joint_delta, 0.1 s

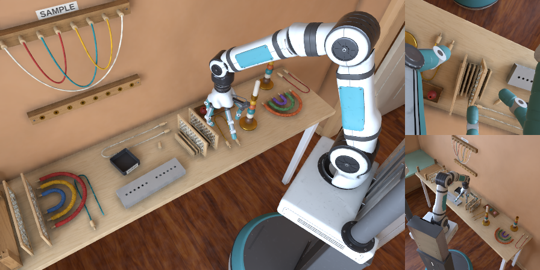R joints -1 17 114 -2 54 -35, 513 4 267, -8 -2 -100, 80 60 -8, 85, tips 0 -57 147, 113 -37 129, 28 38 147, -28 38 147, -113 -37 129. Torso joints 722. Base. Camera 126 730 1178, 34 -52 -78, -81 -59 4

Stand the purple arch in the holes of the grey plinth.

R521501491501518572480t500510500i500500500m493490500r507490500l500500500
